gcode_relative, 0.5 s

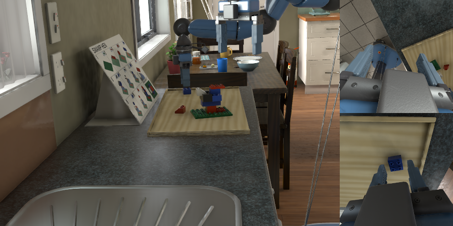R 515 -463 955, 0 0 -100, -31 -95 0, 46. L 686 222 1176, 0 0 -100, 41 -91 0, 94. Base. Camera 1349 1270 1342, -39 -89 -26, -91 41 -6

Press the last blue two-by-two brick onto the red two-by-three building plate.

T1 G91 G1 X1.6 Y-1.4 Z-1.4
